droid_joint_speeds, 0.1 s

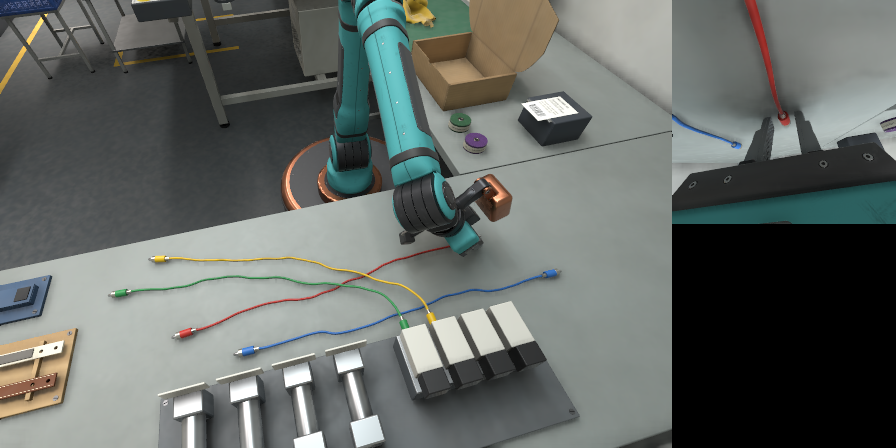R joints -14 4 109 41 78 -113, 600 276 17, -26 60 -76, -92 -40 0, 30. Camera 1035 35 625, -60 -6 -80, -7 100 -3

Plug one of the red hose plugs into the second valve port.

[0.00, 0.00, 0.00, 0.00, 0.00, 0.00, 1.00]
